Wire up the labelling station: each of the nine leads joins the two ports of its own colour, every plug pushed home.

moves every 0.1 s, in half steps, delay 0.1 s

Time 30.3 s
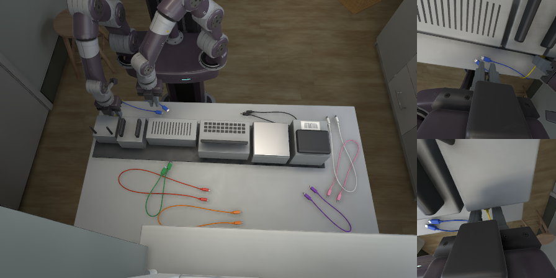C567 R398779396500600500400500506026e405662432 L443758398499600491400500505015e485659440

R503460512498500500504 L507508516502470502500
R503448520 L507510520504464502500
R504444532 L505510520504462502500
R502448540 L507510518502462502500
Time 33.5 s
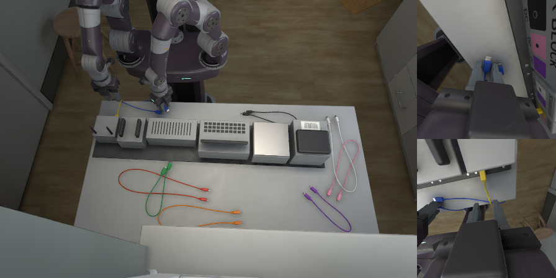C567 R399762408500600499400500506030e409655454 L448786410498600497436497423019e474667432

L504532500506500496492
L500520496504500498492
R502500498 L500500496498500502492
L500500496498500502492
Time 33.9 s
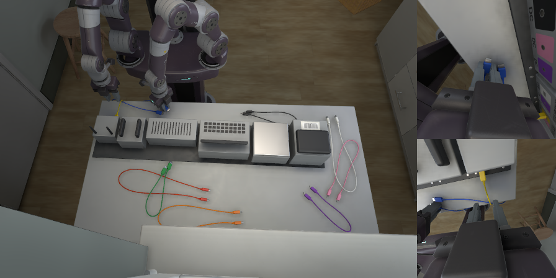C567 R398762407500600499400500506030e409655455 L449788411500600500436500424015e473668431

L500502496500500500492
hold
hold
R500500500 L502500498
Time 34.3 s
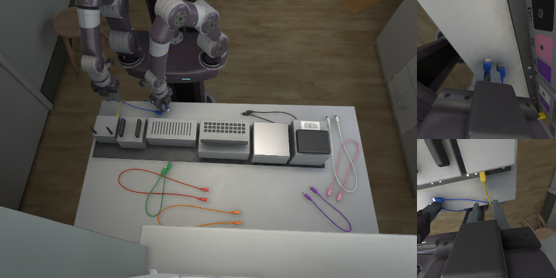C567 R398762407500600500400500506030e409655455 L448788410500600500436500423015e473668431

L500498500
hold
L502504500
L504512498
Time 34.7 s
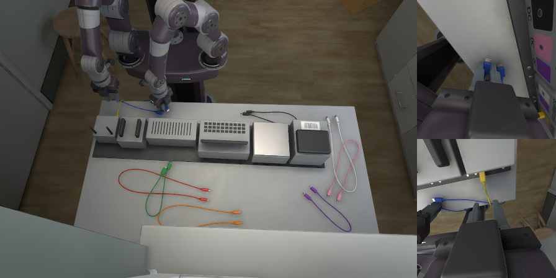C567 R398762407500600500400500506030e409655455 L448788410500600499436499424015e473668431

L504514498
hold
hold
R516500497500488500500 L508492498
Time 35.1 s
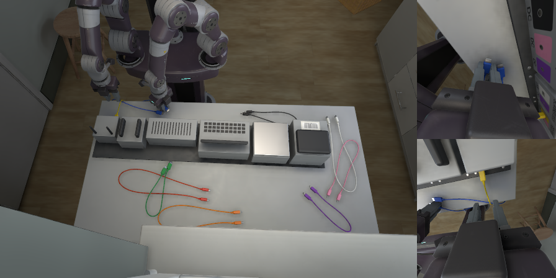C567 R398762408500600500400500506030e409655454 L448788410500600500436500424015e473668430

R530502497500474500500 L514468497
R540502498500466500500 L528436495500498500500
R542502500500462500500 L544420492500496500500
R542504500500462500500 L566430489500494500500
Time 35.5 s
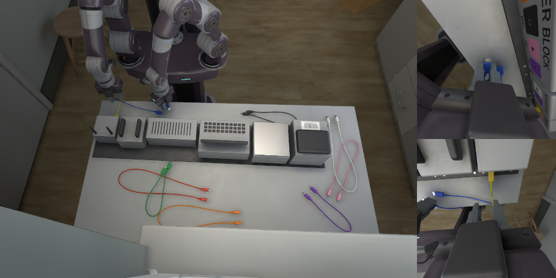C567 R404763407500600500401500486030e410655454 L452779409499600499436499423015e483661436

R542504498500462500500 L583448484500494498500
R542504498500460500500 L595468479500494498500
R542504498500460498500 L601484479500494498500
R542504498500462498500 L605492479500494498500
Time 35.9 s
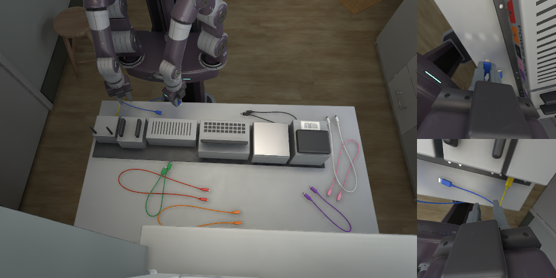C567 R413764406499600500409499458030e411655453 L470769405498600499440498420015e496657442

R542504498500462500500 L605494479500494496500
R542504498500462500500 L601494479500494496500
R542504498500462498500 L595494481500494498500
R542504498500462498500 L577494486500494498500
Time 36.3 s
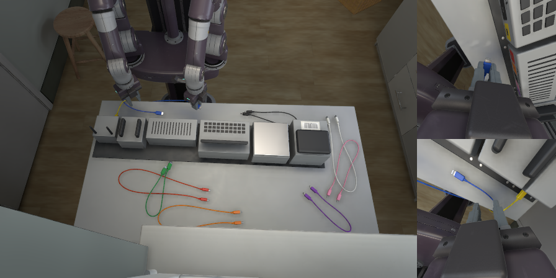C567 R422765406499600500425499434030e413656451 L492768400498600500443499418015e503656443

R542504498500462498500 L554496489
R540504498500462498500 L528498495
R540504500500462500500
R540504500500462500500
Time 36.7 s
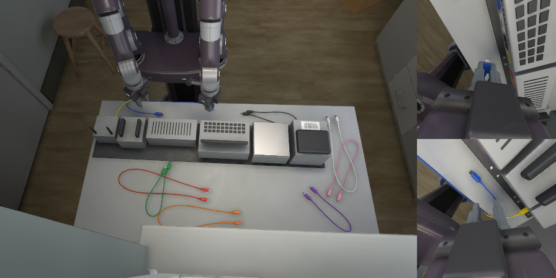C567 R431766405500600500447500415030e416656448 L502768398499600500445499416015e504656442

R540504498500462498500
R536504498500466498500
R528502499500472498500
R516500501
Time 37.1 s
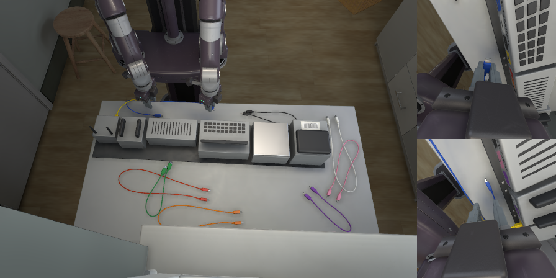C567 R439767405500600500472500404030e419657445 L502768398499600500445499416015e504656442

R506500502500496500500
hold
hold
hold
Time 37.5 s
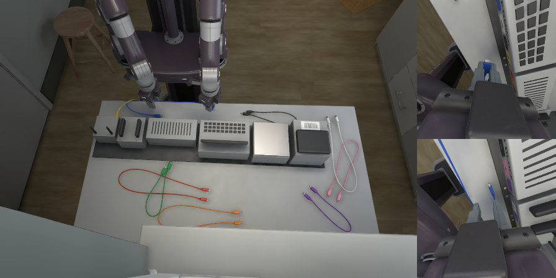C567 R441767405500600500476500403030e420657445 L502768398499600500445499416015e504656442

hold
hold
L498498500
hold
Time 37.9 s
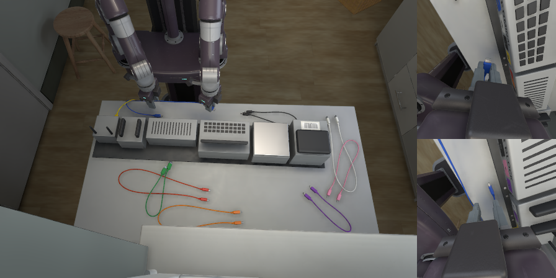C567 R441767405500600500476500403030e420657445 L502768398499600500445499416015e504656442

hold
hold
R506516494500490500493
R513534487498482500500
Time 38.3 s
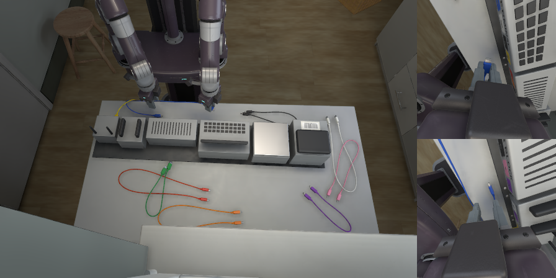C567 R441768404500600500476500403030e420657445 L502768398499600500445499417015e504656442

R521550481498474500500
R525558481500470500500
R519554485500476498500
R510544492500486498500
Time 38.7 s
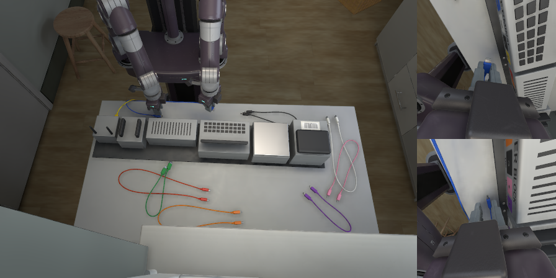C567 R445779401500600500495500400023e426662435 L502768398499600499445499417015e504656442

R504538498
R502532500
R500518502498500500500
R498506502
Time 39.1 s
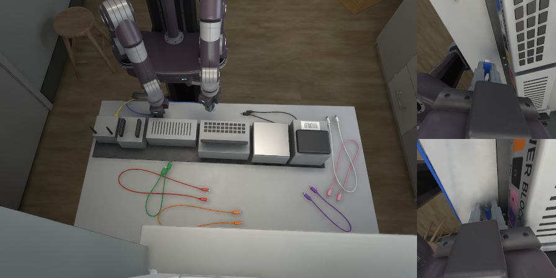C567 R446787400500600500499500400023e430667428 L502768398499600500445499416015e504656442

hold
hold
R500498500500500500477
hold
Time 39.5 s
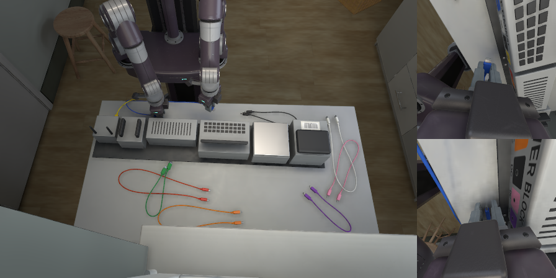C567 R446787400500600500499500400023e430668428 L502768398499600500445499416015e504656442

hold
hold
hold
hold
R500478502500502498500 L510500502498512500500
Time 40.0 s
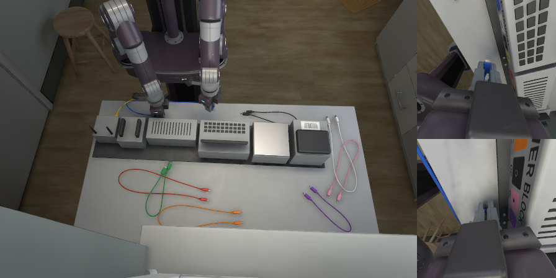C567 R446787400500600500499500400009e430668428 L502768398499600500445499416015e504656442

R500458504498504496500 L522500501498526500500
R502452504498516492500 L528500501500534498500
R504456504497526486500 L530502499500538498500
R506458504497532482500 L532502496500540498500
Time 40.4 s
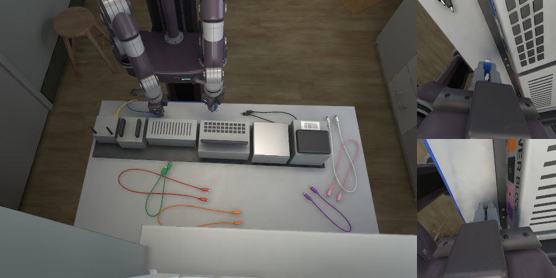C567 R447779400505600498491498400009e425662435 L506768398499600499430499429015e506656442

R508458504497532480500 L534502496500538500500
R506458502499532480500 L534502498500538500500
R506458496499532480500 L532502498498538498500
R507460488501532480500 L532502498498538498500
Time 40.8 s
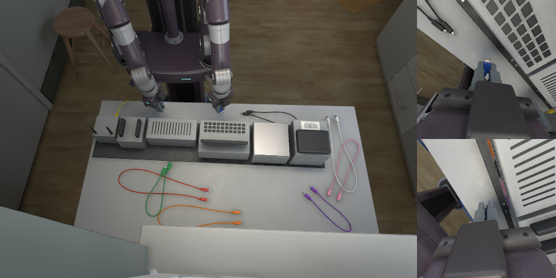C567 R448770400518598493467500406009e419658444 L514769397499600500412499452015e508657440

R507464482501532480500 L532502498500538498500
R507466474501532480500 L532502498500540498500
R508470468503532478500 L532504498500540500500
R508474466505530478500 L532506496500538500500
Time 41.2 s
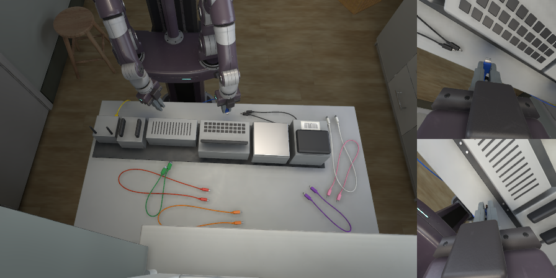C567 R450763395530595488446507416009e416657447 L521770396499600499402499480015e511658438

R506476464505530478500 L530508495500536498500
R506480464505530478500 L526518491500528498500
R506480464507530478500 L521530487500518498500
R506480464509528476500 L511534483
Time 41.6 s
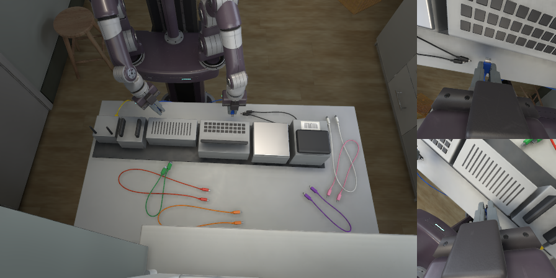C567 R452758387543589484430521431009e415658444 L527773395499600500400499503015e515660432

R506480462509528476500 L503532484
R504480462509528476500 L500520490498502500500
R504480464509526476500
R504480466511526475500
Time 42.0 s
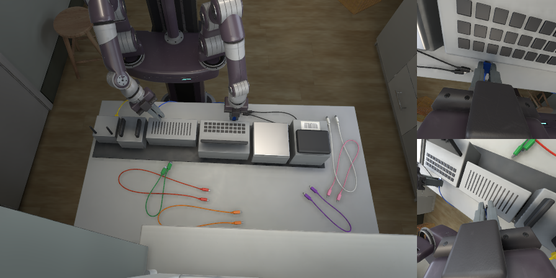C567 R453754379554582480423539449009e414659440 L528779392499600500400499506015e516663427

R506480464513526475500
R506480464513526475500
R504480464513524475500
R505480470511520477500
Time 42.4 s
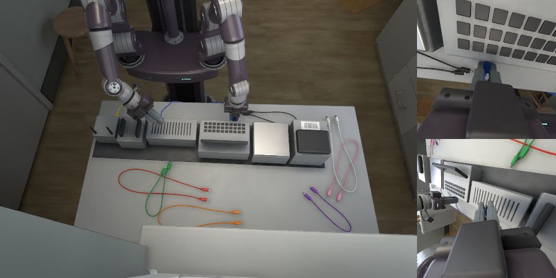C567 R455750371564573476424557469009e413661435 L528779392499600500400499506015e516663428

R503484476509516482500
R501490486505508488500
hold
hold
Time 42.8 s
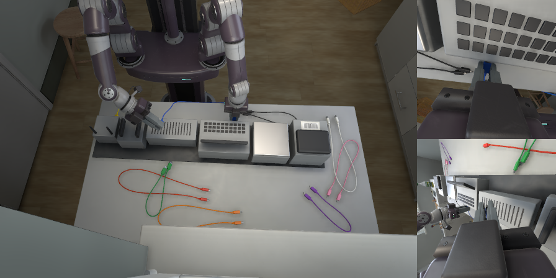C567 R455748366570567474428567480009e412662432 L528779392499600500400499506015e516663428

hold
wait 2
R498500506
hold
hold
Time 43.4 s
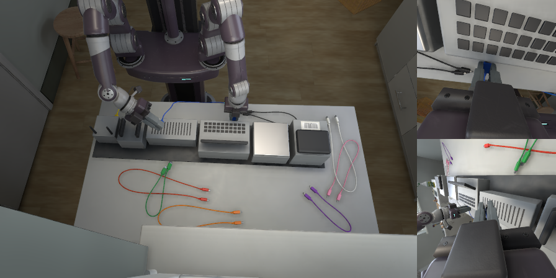C567 R455748366570567474428567480009e412662432 L528779392499600500400499506015e516663428

hold
L498500494
L497500486
L497500486
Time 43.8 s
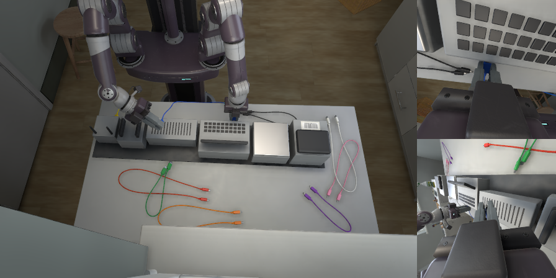C567 R455748366570567474428567480009e412662432 L528779391499600500400499506015e516663426

L499498488
L499498488
L499498488
L499498486
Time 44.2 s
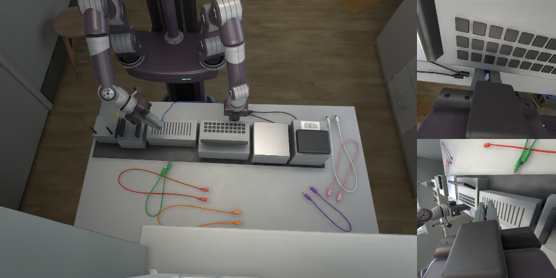C567 R455748366570567474428567479009e412662432 L528779388499600500400499506015e516664425

R500498500 L499498482
L499498482
hold
hold
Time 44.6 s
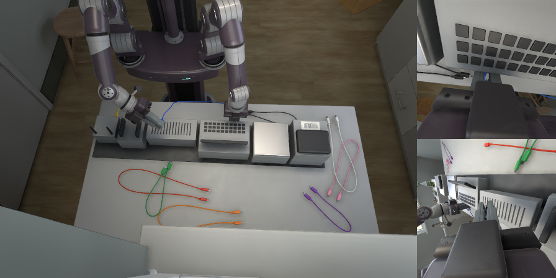C567 R455747367570567474428567479009e412662432 L528779387499600501400499506015e517664424

hold
L499498486
L499498484
hold
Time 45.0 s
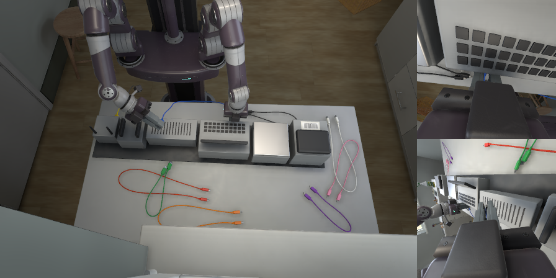C567 R455747367570567474428567479009e412662432 L528779386499600501400499506015e517664423

hold
L499498484
L499498482
hold
hold
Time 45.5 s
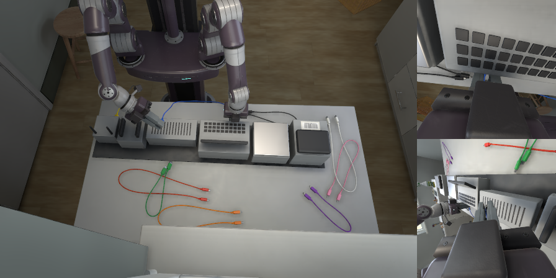C567 R455747367570567474428567479009e412662432 L528779386499600502400499506015e517665423

hold
L502498492
L500498500
hold
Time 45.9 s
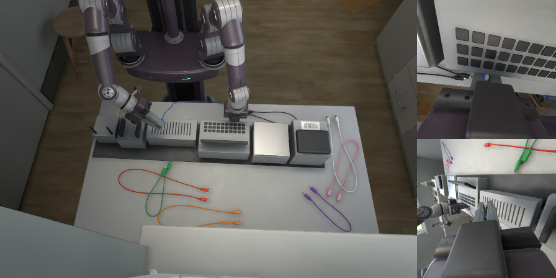C567 R455748367570567474428567479009e412662432 L528779386499600501400499506015e517665423

L500498500498500500513
R498498502500502500500
hold
hold
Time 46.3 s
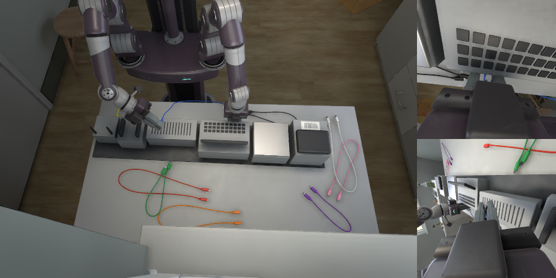C567 R455748366569567474428567480009e412662433 L528779386499600500400499506028e517664424

hold
hold
hold
hold
R501500518506500500500 L500478506
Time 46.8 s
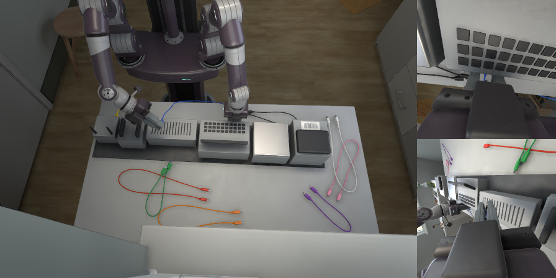C567 R455748366569567474428567480009e412662433 L528779386499600500400499506028e517664424

R502500534512500499500 L498456508
R500500540514498499500 L490436510
R500500534512498499500 L477426511498500504500
R499500518508500500500 L448434504497500516500
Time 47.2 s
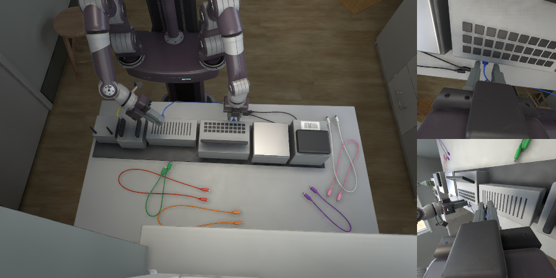C567 R455748373570569480429569486009e412661435 L526767388498600499400498506028e513659434

L422446498491502528500
L406452496490502535500
R500498502 L402456495490502535500
L400458495488502537500
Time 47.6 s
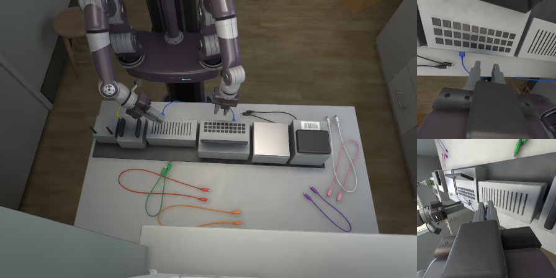C567 R455748374570569481428569487009e412661435 L507757387477597492403478508028e509655443

L398456495488502537500
L400454495488502537500e491492524
L400454497488502539500e493492520
L400454497486502539500e493496518
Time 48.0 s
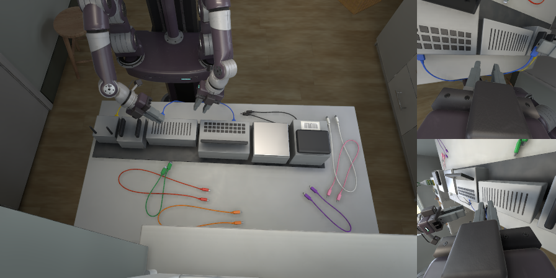C567 R455748374570569481428569487009e412660435 L486747386453587485412454512028e506654449

L402456495486502537518e495500514
L408468492488502535500e496502500
L413484490490500533500e495506482
L435502489491500524500e497508472
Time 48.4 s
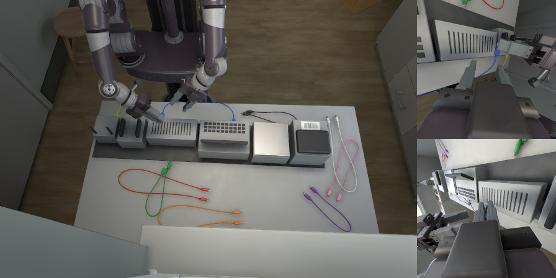C567 R455748374570569481428569487009e412661435 L466741385434572479425436517046e505654450

L460512492495500516500e497508470
L482508495496500510500e499506480
Le500502490
L500500502
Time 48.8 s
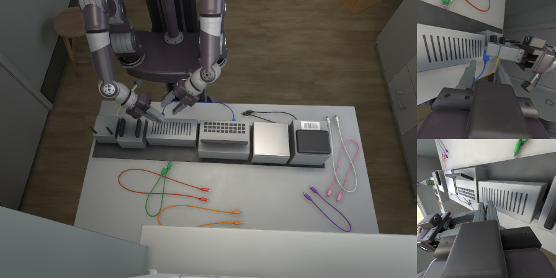C567 R455748374570569481428569487009e412661435 L460743383428566477431431519046e505655445

hold
L498500500500500500485
L488510497
L478520493
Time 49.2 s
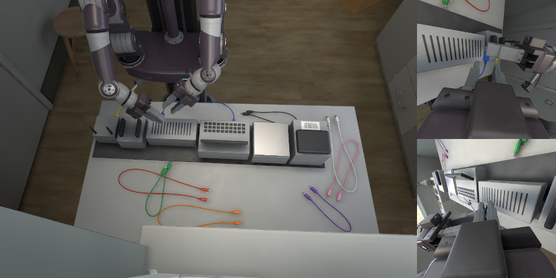C567 R455748374570569481428569487009e412661435 L459744383428565477431431519031e504656444

L474524491
L478522491
L481516489
L486512491
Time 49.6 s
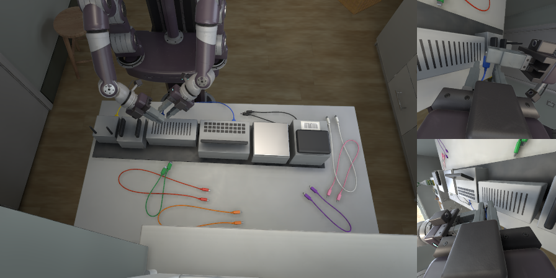C567 R455748374570569481428569487009e412661435 L455748381428566477431431519031e503657439

hold
L498500500
hold
hold
L498500500500500500469
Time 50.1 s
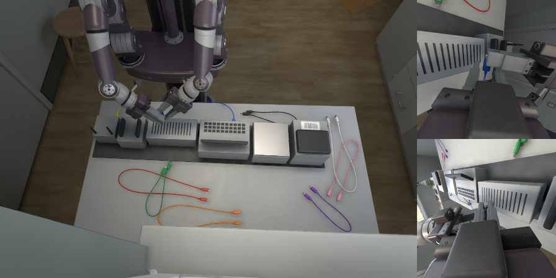C567 R455748374570569481428569487009e412661435 L453750380428565477431430519031e502658437

hold
hold
hold
hold
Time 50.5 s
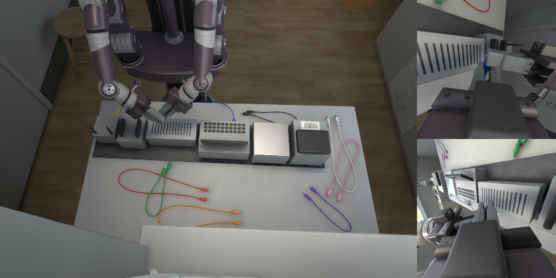C567 R455748373569569480428568487009e412661435 L453750380428565477431430519015e502658437

hold
R502498504502498500514
hold
hold
hold
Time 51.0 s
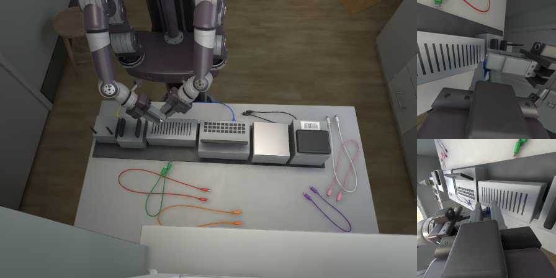C567 R455748374569569481428568487023e412661435 L453750380428565477431430519015e502658437

R494490502
R480476503
R466464506494500498500
R456454508484500495500
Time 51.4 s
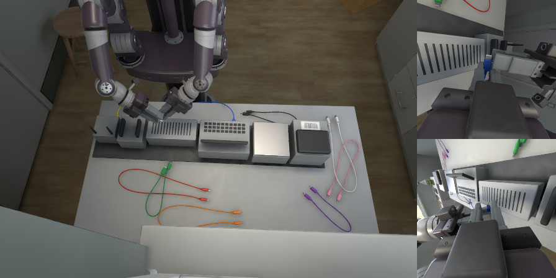C567 R453745374570569481428569487023e411660436 L453750380428565477431430519015e502658437

R458456508480500493500 L508502508502500494500
R468464508482500493500 L525508517503498486500
R482478505488500497500 L539514524505496476500
R494490502 L552520532508498468500
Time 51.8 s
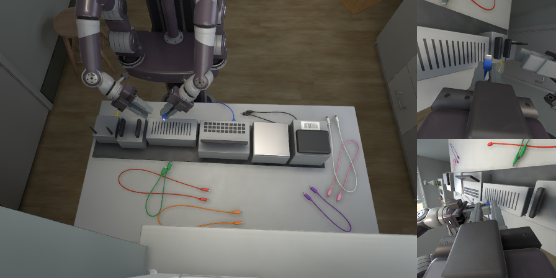C567 R444737375573562472432570477023e409657445 L458752382435572478424437517015e503657440

R498496502498500500500 L558524533510498463500
L560524533510496461500
L562524535510496461500
L562522535510498461500
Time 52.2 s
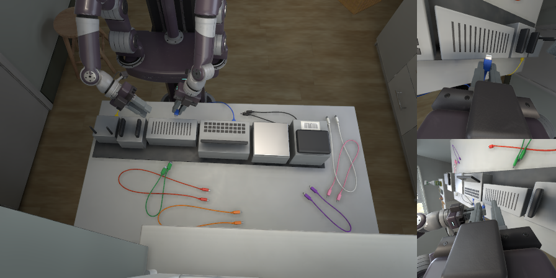C567 R444736375573562471432569477023e409657446 L470757389457588482410458512015e503654446

L562522533508498462500
L564522533508496462500
R512502501500502502490 L566520531508496462500
R530506503500504508500 L567518527508496462500e498502506
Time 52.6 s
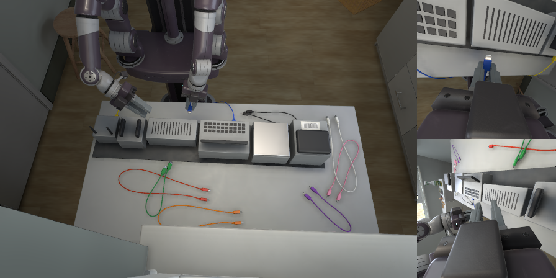C567 R445736375572562471431569477021e409657446 L484761396483598486402483508015e503653449

R552512506503506516500e519488513 L575516520506496468500e502506506
R575518510505508524500 L585516520505498480500e508504506
R589522510505510526500 L593514516e512502501
R595524510501512528500 L601512509e514502495
